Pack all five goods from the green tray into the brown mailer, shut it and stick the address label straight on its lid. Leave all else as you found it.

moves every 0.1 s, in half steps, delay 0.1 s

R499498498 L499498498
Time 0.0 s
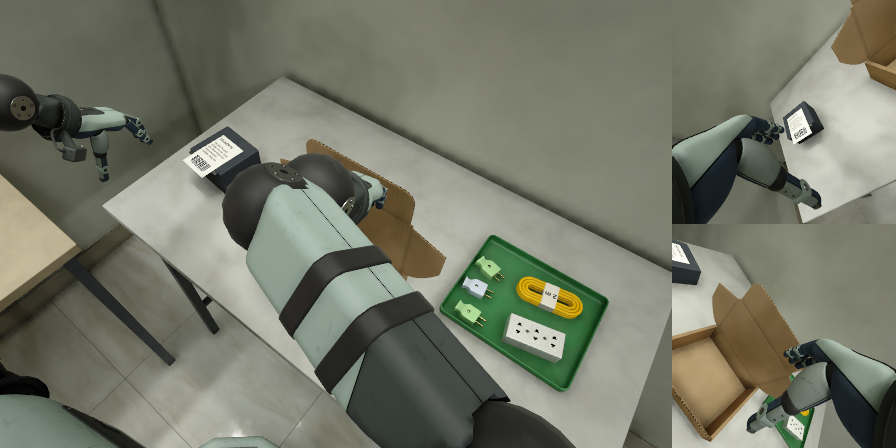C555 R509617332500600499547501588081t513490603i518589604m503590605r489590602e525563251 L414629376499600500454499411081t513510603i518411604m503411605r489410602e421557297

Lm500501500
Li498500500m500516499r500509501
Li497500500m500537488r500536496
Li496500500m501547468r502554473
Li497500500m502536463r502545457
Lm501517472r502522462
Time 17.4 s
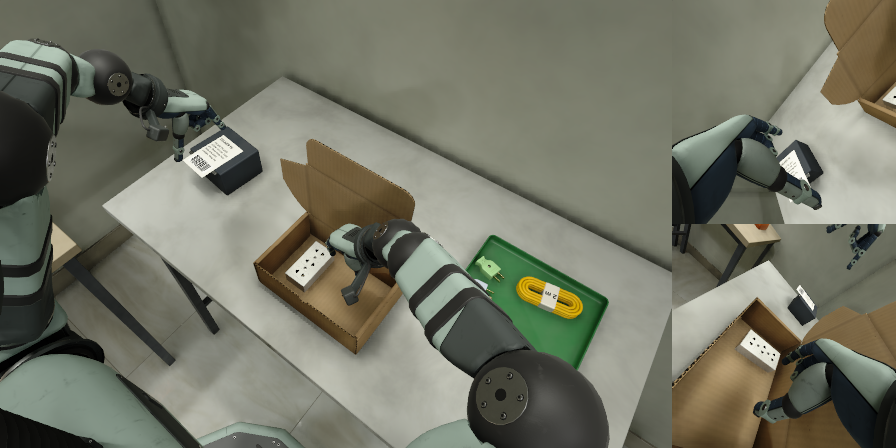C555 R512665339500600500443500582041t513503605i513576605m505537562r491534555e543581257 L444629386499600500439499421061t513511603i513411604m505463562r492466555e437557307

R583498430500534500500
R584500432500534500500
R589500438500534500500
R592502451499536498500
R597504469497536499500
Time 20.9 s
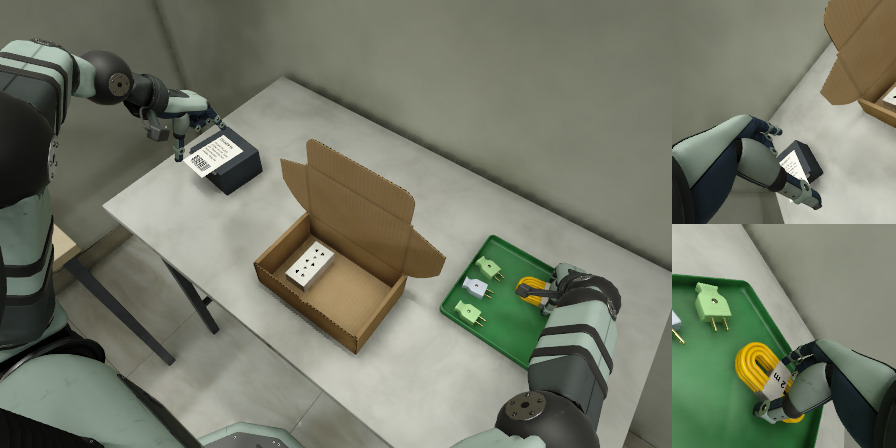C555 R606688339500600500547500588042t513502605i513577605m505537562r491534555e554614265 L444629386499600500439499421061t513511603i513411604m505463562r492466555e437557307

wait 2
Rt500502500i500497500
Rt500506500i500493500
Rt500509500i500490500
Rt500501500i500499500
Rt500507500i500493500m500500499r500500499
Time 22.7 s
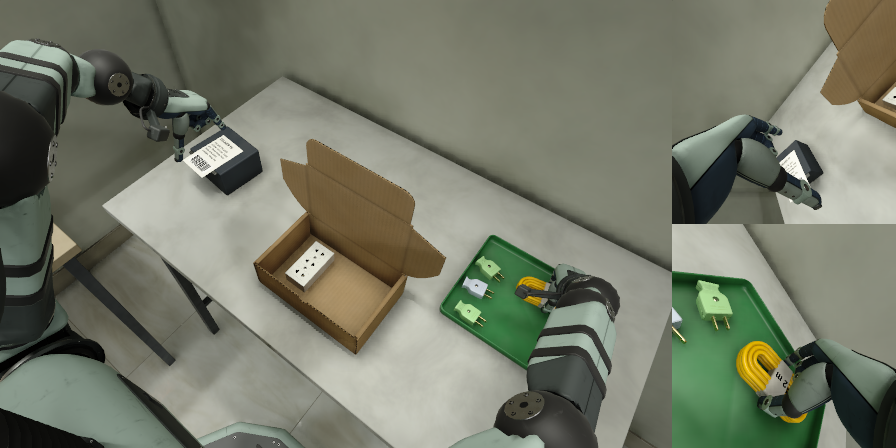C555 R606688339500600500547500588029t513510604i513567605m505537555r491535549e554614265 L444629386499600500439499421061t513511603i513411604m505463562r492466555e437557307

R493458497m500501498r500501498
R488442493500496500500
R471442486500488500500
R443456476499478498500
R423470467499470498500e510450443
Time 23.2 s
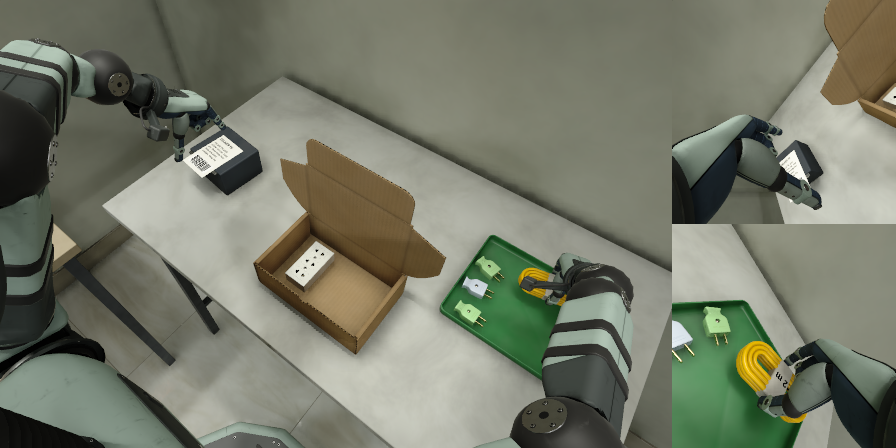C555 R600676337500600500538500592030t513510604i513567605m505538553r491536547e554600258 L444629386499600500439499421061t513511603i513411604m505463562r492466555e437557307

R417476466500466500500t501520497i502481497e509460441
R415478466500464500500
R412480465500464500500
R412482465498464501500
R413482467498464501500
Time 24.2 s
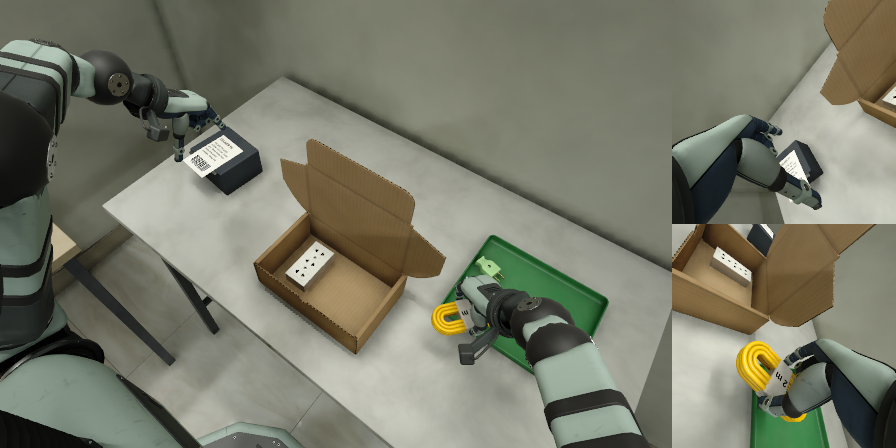C555 R555666319500600500475500597030t513510604i513567605m505538553r491536547e553584235 L444629386499600500439499421061t513511603i513411604m505463562r492466555e437557307

R418488500498466501500
R418490514500464500500e493496529
R420492527500464500500
R421496541498464501500
R423496551500464500500
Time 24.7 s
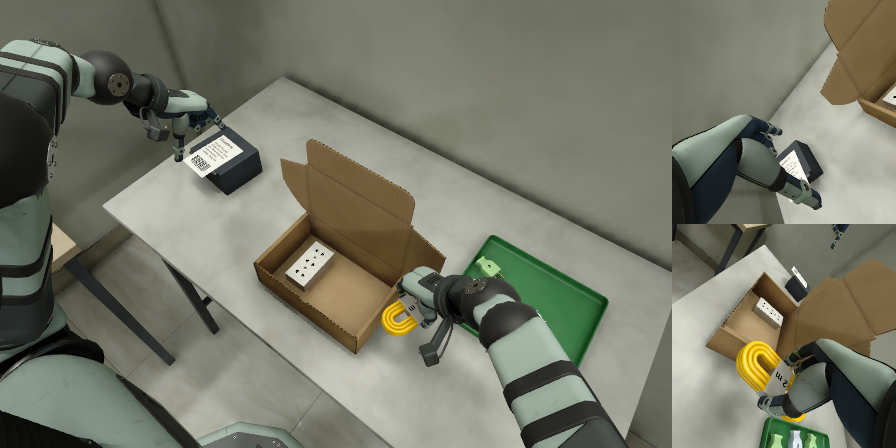C555 R533663322500600500444500583030t513510604i513567605m505538553r491536547e550580239 L444629386499600500439499421061t513511603i513411604m505463562r492466555e437557307

R424498556501466502500
R423502558501466502500
R437520547500470500500
R458548531500480500500
R478568514502490499500
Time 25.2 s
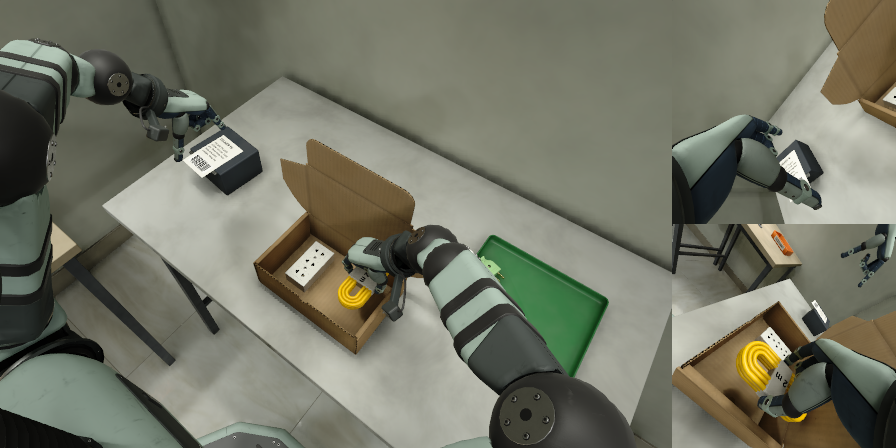C555 R514669337500600499421500561030t513510604i513567605m505538553r491536547e543584263 L444629386499600500439499421061t513511603i513411604m505463562r492466555e437557307

R495576503
R501572497
R501560497t502520497i501480496
R499542498
R499528498
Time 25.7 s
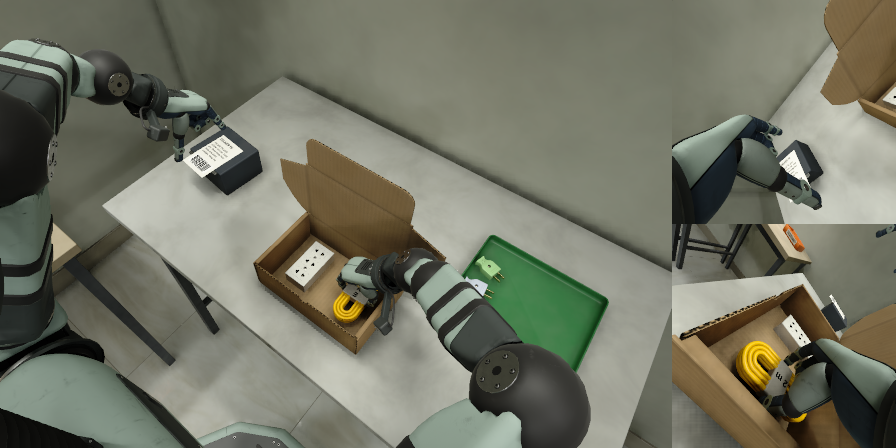C555 R513686338500600500420500560030t513510604i513567605m505538553r491536547e543593269 L444629386499600500439499421061t513511603i513411604m505463562r492466555e437557307

R499516498
R499506498
Rt502519497i502482497
Rt501519497
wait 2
Rt501510499i501491499
Rt501500500i500499500
Rt500499500i500501500
hold
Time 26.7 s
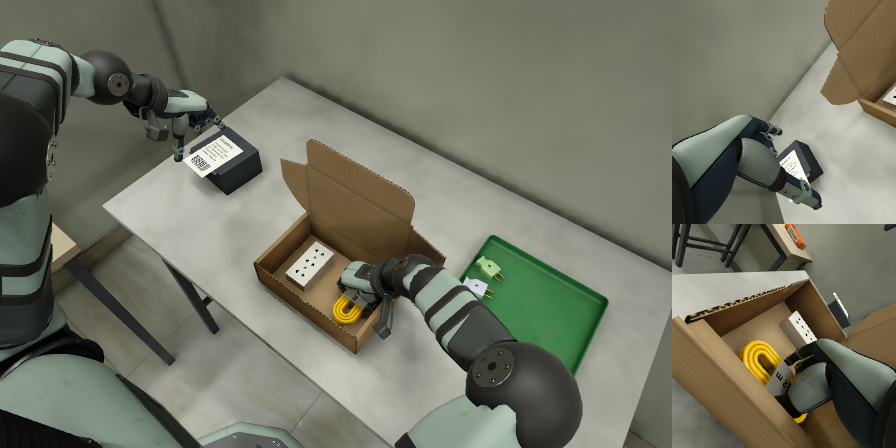C555 R513689338500600500420500560032t514508604i512568605m505538553r491536547e544595271 L444629386499600500439499421061t513511603i513411604m505463562r492466555e437557307

Rt500499500i500501500
Ri500501500
Rt500495500i500505500
Rt499493500i500508500m500499504r500499504
Rt499495500i500506500m500498506
Rm500499506r500499504
Rm500500505r500499505
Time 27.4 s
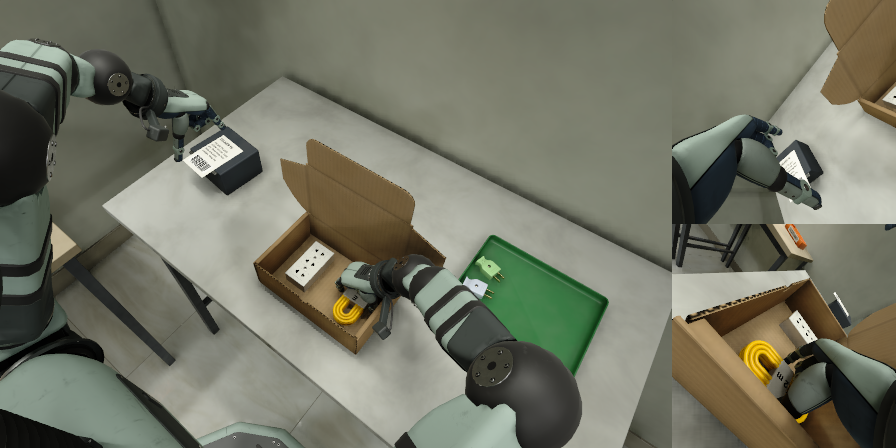C555 R513689338500600500420500560042t513502605i512576605m505537556r491535550e544595271 L444629386499600500439499421061t513511603i513411604m505463562r492466555e437557307

Rm500500504
Rm500500503
Rr500500502
hold
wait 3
R501492497e507504493
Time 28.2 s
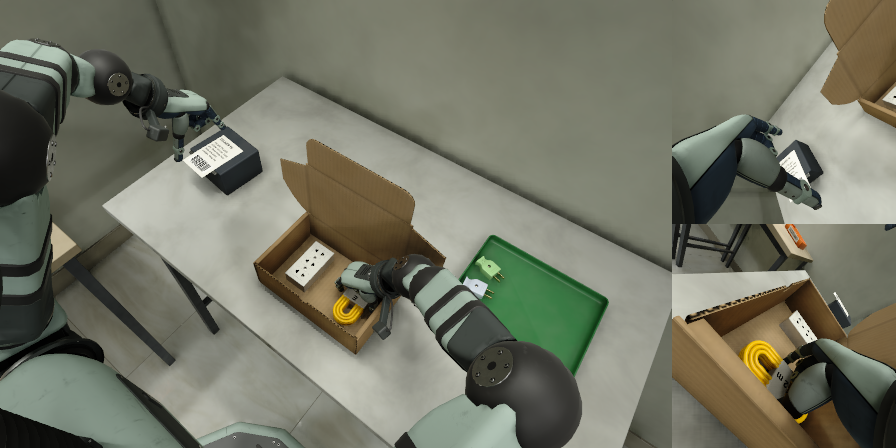C555 R513689338500600500420500560042t513501605i512576605m505536562r491534556e544595271 L444629386499600500439499421061t513511603i513411604m505463562r492466555e437557307

R501478497e504496492
R499454498
R499424498
R503410493500504500500
R512410485500510500500
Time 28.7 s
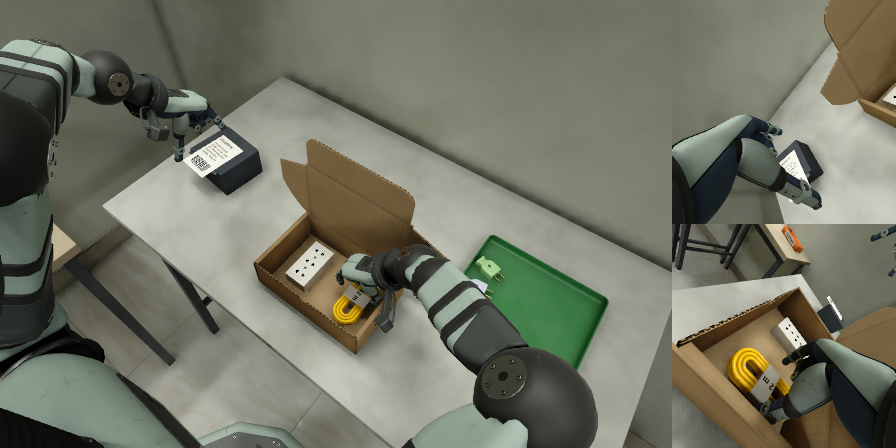C555 R513676338501600500420500560042t513502605i512576605m505536562r491534556e543587265 L444629386499600500439499421061t513511603i513411604m505463562r492466555e437557307

R525432473498520501500
R540466463499530503500
R549490458501534502500
R549498455500536500500
R548500456499538498500
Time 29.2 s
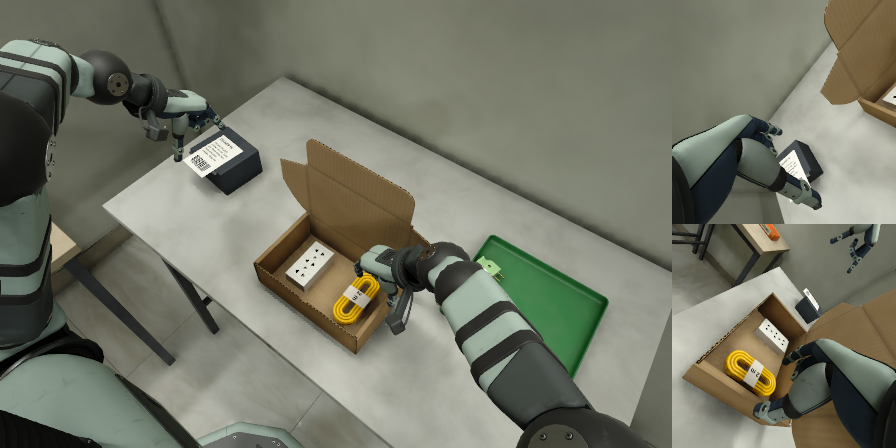C555 R523665330499600500437500578042t513502605i512576605m505536562r491534556e547580249 L444629386499600500439499421061t513511603i513411604m505463562r492466555e437557307

R548500461500536500500e518502447
R547500466500536500500e517506453
R547502473500536500500
R547502483500536500500
R546502493500536500500
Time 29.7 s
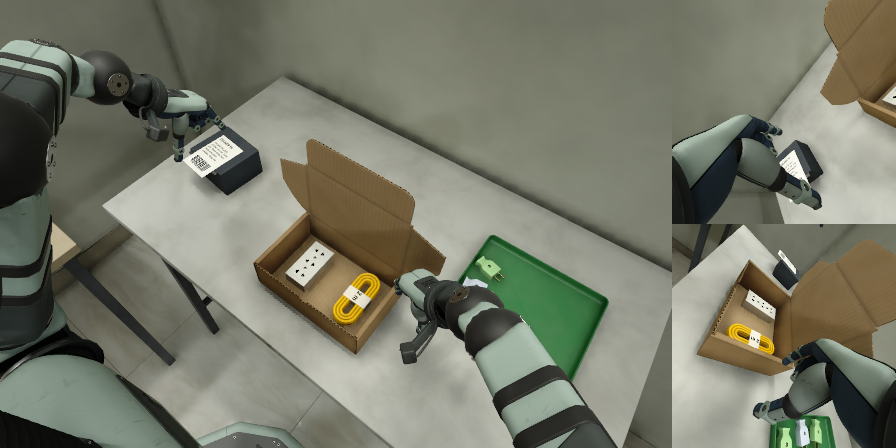C555 R536665321499600500468500595042t513502605i512576605m505536562r491534556e551581237 L444629386499600500439499421061t513511603i513411604m505463562r492466555e437557307

R545504503499538498500
R545504513499538498500
R543506522502536499500
R544508530502536499500
R544508538500536500500
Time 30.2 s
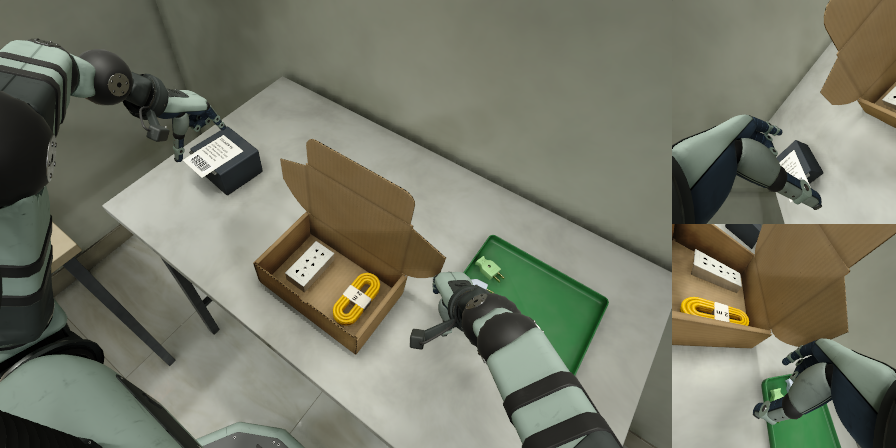C555 R549667324500600500503500600042t513502605i512576605m505536562r491534556e551581240 L444629386499600500439499421061t513511603i513411604m505463562r492466555e437557307

R543508543500536500500
R542508544502538499500
R542508544502538499500
R541508543500536500500
R542508544500536500500
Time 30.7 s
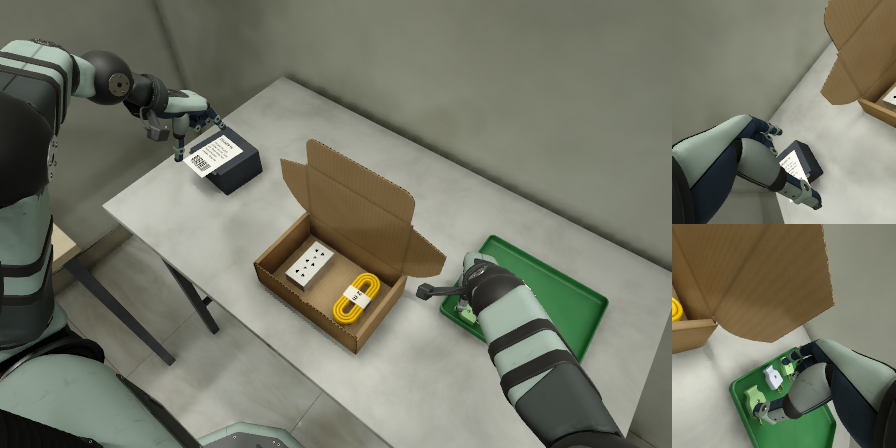C555 R561670335500600500535500594042t513502605i512576605m505536562r491534556e548583252 L444629386499600500439499421061t513511603i513411604m505463562r492466555e437557307

R542508544500536500500
R543508543502536499500
R543508543502536499500
R543510543500538500500
R538508539499534498500
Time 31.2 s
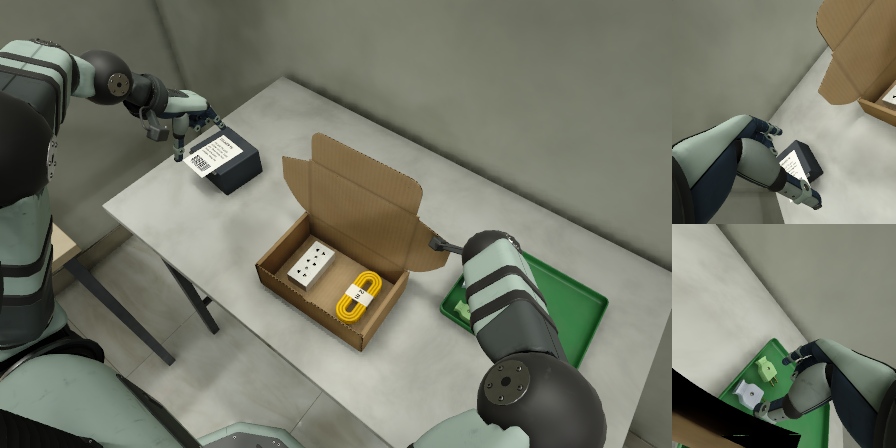C555 R575673349499600500568500574042t513502605i512576605m505536562r491534556e541593272 L444629386499600500439500421061t513511603i513411604m505463562r492466555e437557307

R531506532501528497500
R519502521502518499500
R507500507
hold
hold
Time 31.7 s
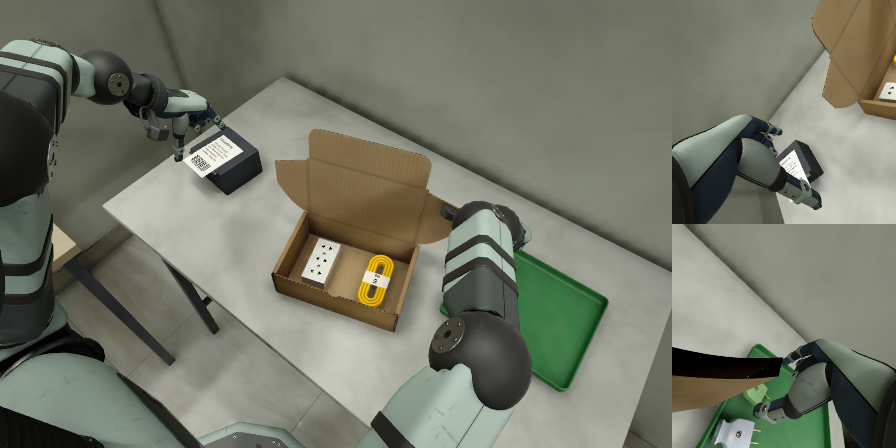C555 R580674356500600500580500560042t513502605i512576605m505536562r491534556e537599279 L444629386499600500439499421061t513511603i513411604m505463562r492466555e437557307

hold
hold
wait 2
R502518496t500503500i500497500
R504536495500498500500t500506500i500495500
R504548495t500510500
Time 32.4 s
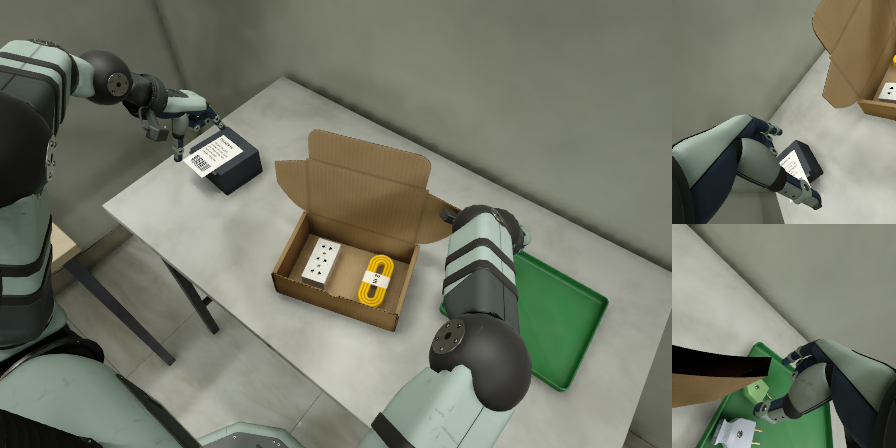C555 R581677355500600500579500561040t513503605i512575605m505536562r491534556e538600280 L444629386499600500439500421061t513511603i513411604m505463562r492466555e437557307

R502552496t500504500i500495500
R501544497t500503500i500495500
R499530498t500502500
R496516498t500499500i500499500
Rt500505500i500494500r500500499
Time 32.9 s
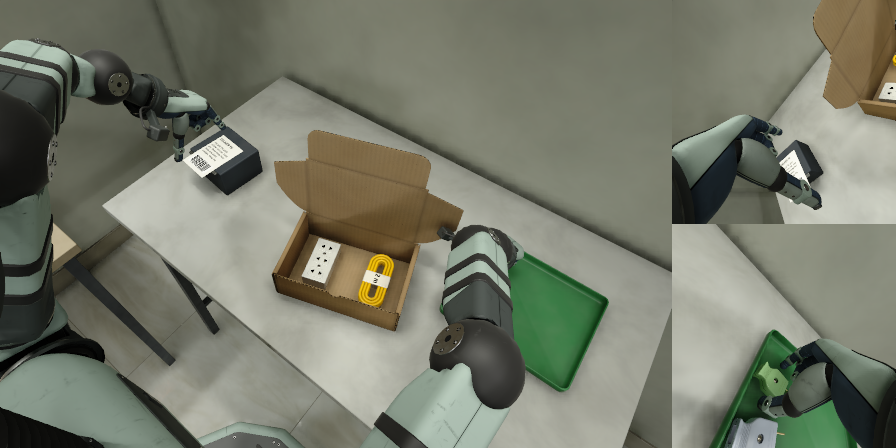C555 R581688355500600500579500561029t512510605i512568605m505536562r491534556e539607281 L444629386499600500439499421061t513511603i513411604m505463562r492466555e437557307

Rt500501500i500499500r500499500
R501498497t500504500i500496500
Rt500501500
Rt500504500i500495500
Rt500507500i500495500r500501500
Rt500510500i500495500
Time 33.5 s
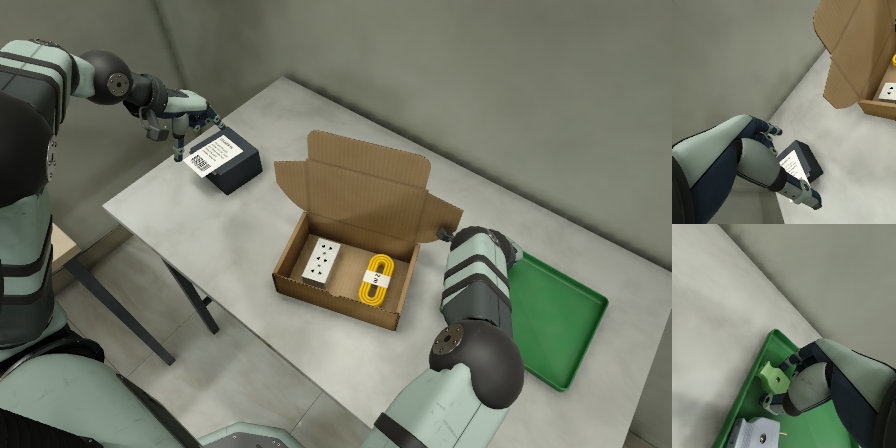C555 R581689355500600500579500561023t513514605i512562605m505536562r491533556e539608281 L444629386499600500439499421061t513511603i513411604m505463562r492466555e437557307

Rt500505500i500495500
Rt500505500i500496500
Rt500505498i501492498r500500499
Rt501513496i502486496m500500498r500500497
Rt502520494i503480493m500500497
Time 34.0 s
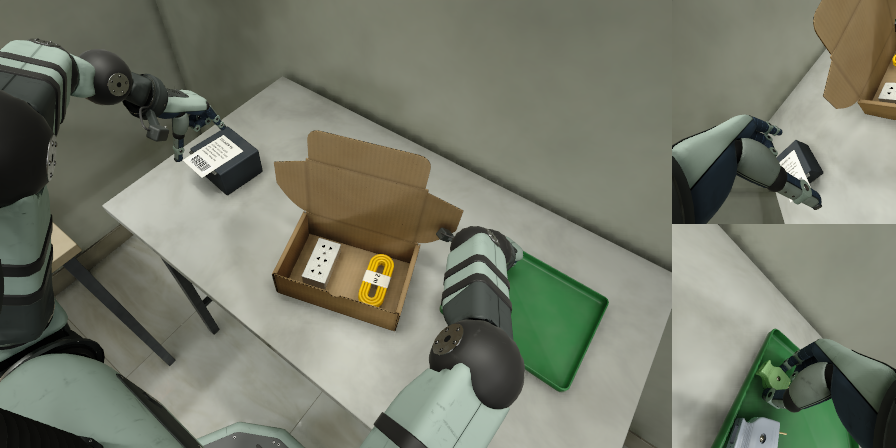C555 R581689355500600500579500561015t513520605i513558605m505536562r491534555e539608281 L444629386499600500439499421061t513511603i513411604m505463562r492466555e437557307

Ri503482494
Ri503481494m500500497r500500498
Rm500500497r500500498
Rr500500498
Rt502520494m500500497r500500498
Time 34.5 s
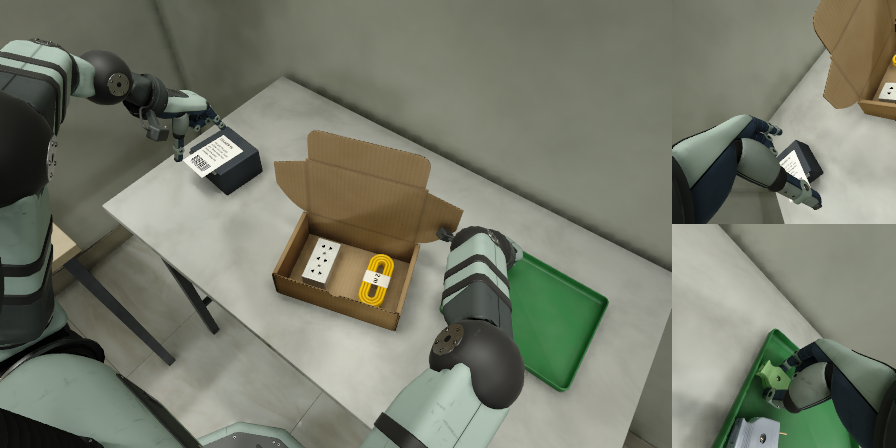C555 R581689355500600500579500561014t513520604i513557605m505536557r491534551e539608281 L444629386499600500439499421061t513511603i513411604m505463562r492466555e437557307

R499496498
R499482498m500500498r500501498
R498464497
R493446490m500501498r500501498
R485438481e506458479
R464448457500502500500
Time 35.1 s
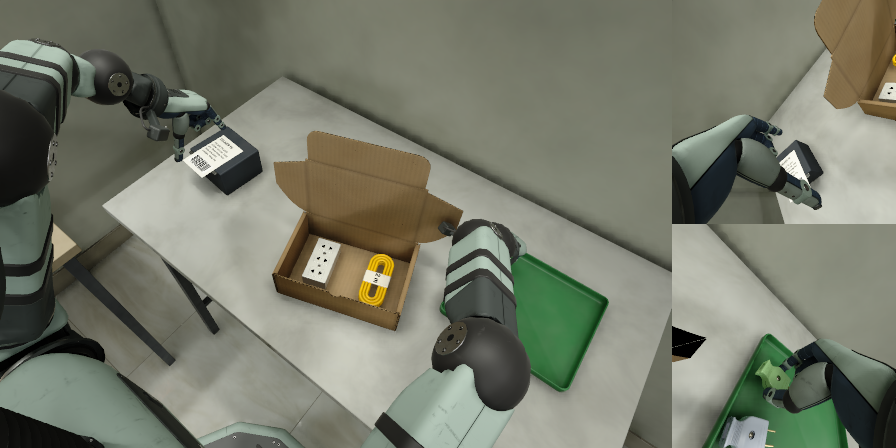C555 R581680354500600500579500561014t513521604i513557605m506537554r491535548e539600278 L444629386499600500439499421061t513511603i513411604m505463562r492466555e437557307

R444464434498504501500
R433470422498504501500
R431474419500504500500
R431476419500506500500
R431476419
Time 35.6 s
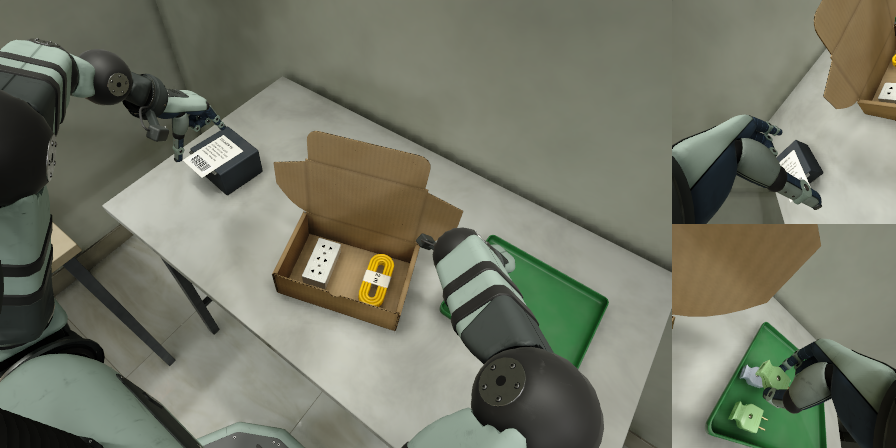C555 R565670336500600501581500559014t513521604i513557605m506537553r491535548e542582262 L444629386499600500439499421061t513511603i513411604m505463562r492466555e437557307

R429478422498504501500
R422478427498506501500e486466471
R411480446498506501500
R401482470498506501500
R397490504497506499500
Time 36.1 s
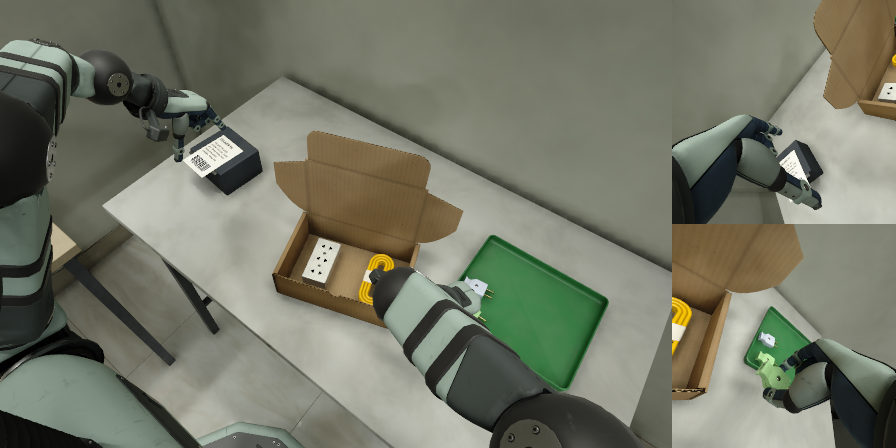C555 R546665318500600501583500555014t513521604i513557605m506537553r491535548e538574255 L444629386499600500439499421061t513511603i513411604m505463562r492466555e437557307

R397496530498506501500
R400498545498506501500
R404500550
R410510548500504500500
R421526543501504502500e440532562
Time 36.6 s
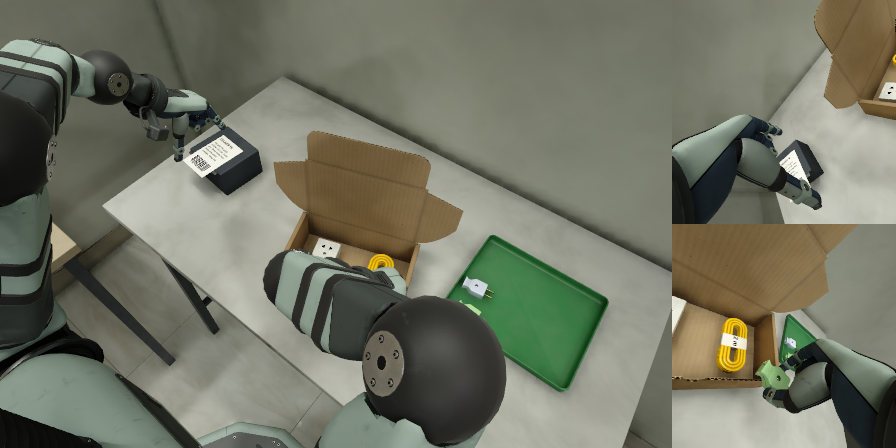C555 R519663326500600500586500551014t513521604i513557605m506537553r491535548e518570271 L444629386499600500439499421061t513511603i513411604m505463562r492466555e437557307

R451552528e467544555
R482572509e486550548
R497570499e496546537
R501562497t502517495i502484494r500501499e497542531
R498554497t503513496i501494498e498536526
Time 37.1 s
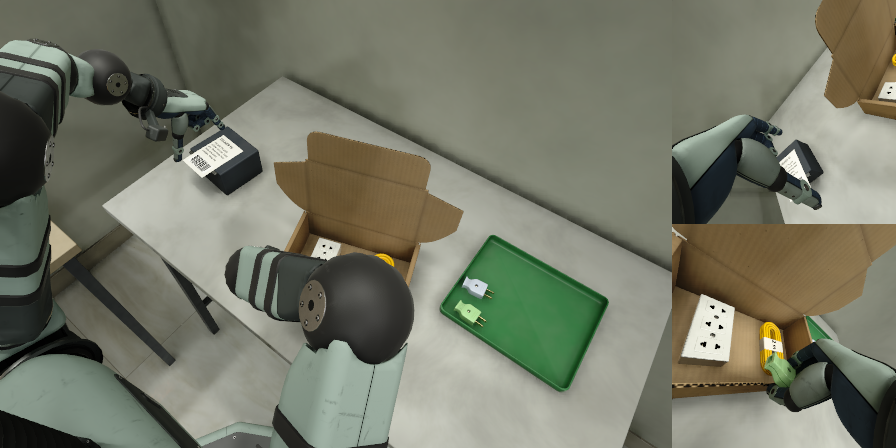C555 R508676333501600500587499549002t511527603i515545602m505538551r491535548e509580284 L444629386500600500439500421061t513511603i513411604m505463562r492466555e437557307

R494560494t503512497i500499500m500500503e498538526
R503504505498500501500t503510498i499503502
hold
Rt502507499i500498500
Rt502505499
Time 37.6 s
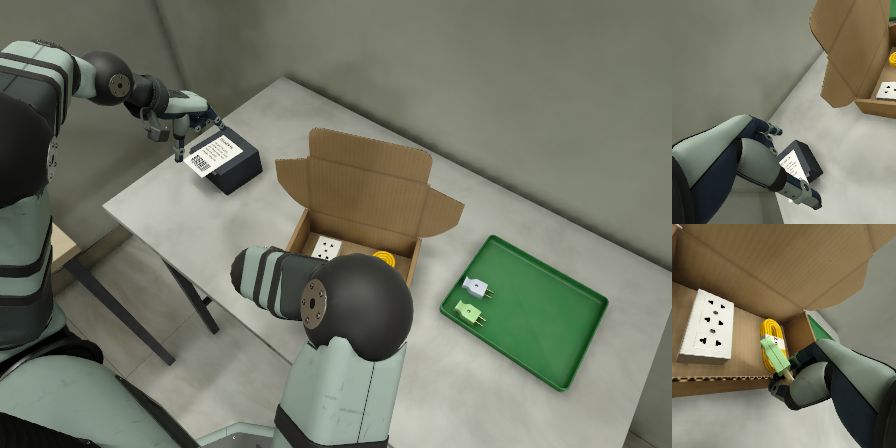C555 R509678335500600500587500549000t512531602i514545603m506538552r491536547e509581285 L444630387499600499439499421061t513511603i513411604m505463562r492466555e437557307

R497492492503500498500i501495498
Ri501495498
Rt501502500i500498500
Rt500499500i500501500
hold
